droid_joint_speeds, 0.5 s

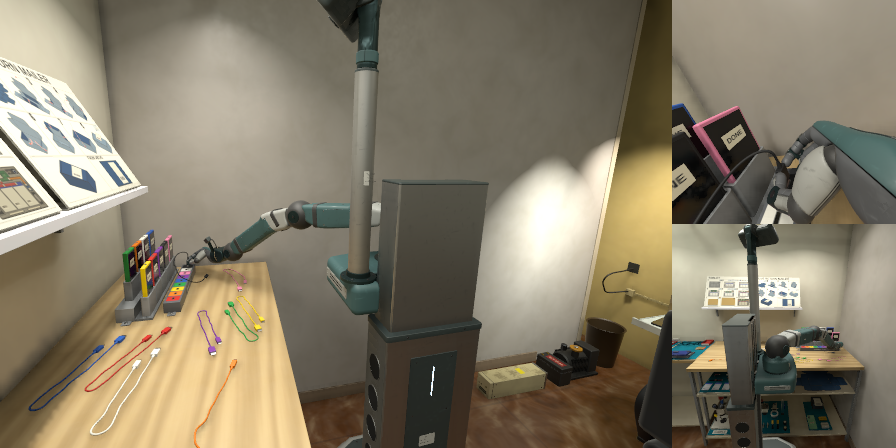R joints -46 85 41 -17 72, 640 654 56, 7 90 -43, 100 -6 5, 5, tips 18 33 107, 18 59 107, 6 45 63. Torso joints 650. Base. Camera -778 461 501, 93 -30 -20, -30 -95 3

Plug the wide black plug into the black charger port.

[0.00, 0.03, -0.03, -0.01, 0.00, 0.99, 0.000, 0.011, -0.006, 0.002, -0.009, -0.005, 0.000, 0.000, 0.000, 0.000, 0.000, 0.000, 0.000]
